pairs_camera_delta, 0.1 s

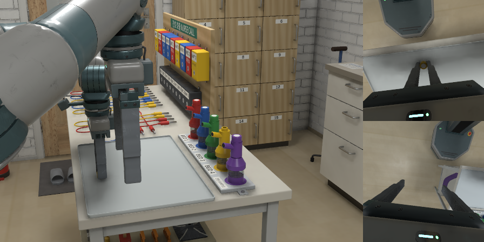R -88 59 749, 1 95 31, -23 -30 93, 128. L -219 138 1256, 1 95 31, -27 -30 92, 25. Base. Camera 540, -1 -95 -31

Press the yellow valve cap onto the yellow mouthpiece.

R: position x=+0 y=+0 z=+0 | L: position x=+0 y=-10 z=-3 grip=-25 | base forward=+0 left=+0 turn_left=+0.0
